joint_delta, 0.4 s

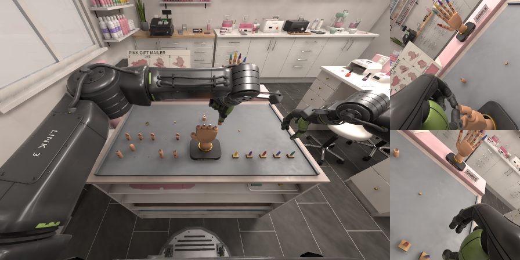R joints 88 85 -83 115 -108 63 -145, 457 -391 160, 0 1 -100, 100 -1 0, 38, tips 15 20 125, 24 73 126, 7 73 125, -10 41 66, -21 39 60. L joints 103 -3 -90 86 64 -95 79, 484 -103 218, 5 17 -98, -100 9 -3, 0, tips 17 -35 106, 19 -52 108, 6 -45 63, -10 -43 56, -22 -42 51. Torso joints 413. Base. Head -1 46. Camera 103 -5 543, 70 -1 -72, -2 -100 0

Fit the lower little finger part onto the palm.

R500499500500500501501499t500500500i500500500m500501500r500500499l500500500 L511466480454517473424500t502483489i504518485m500500501r500500500l500500500 B500500500 E499500
